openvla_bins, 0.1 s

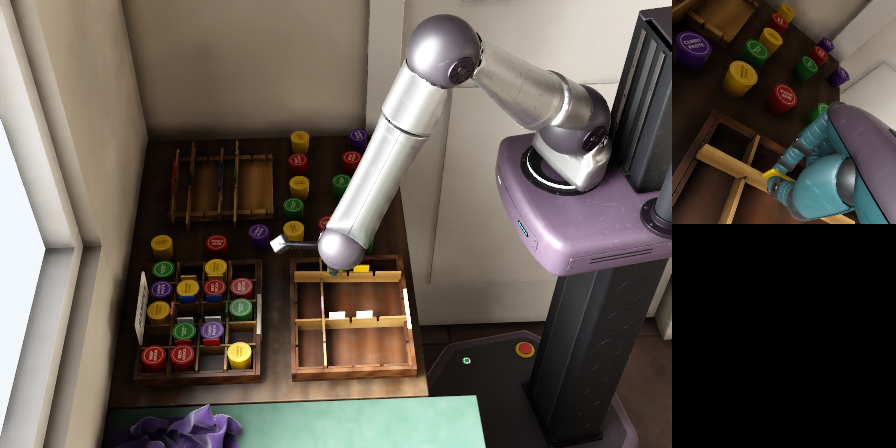R -3 77 1623, -1 64 77, 4 -77 64, 0, tips 16 39 123, 17 52 125, 7 45 63, -10 43 55, -22 42 51. Base. Camera 1287, 0 -69 -72

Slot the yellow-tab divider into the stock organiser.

128 128 128 128 128 128 0 128 128 128 128 128 128 128 128 128 128 128 128 128 128 128 128 128 128
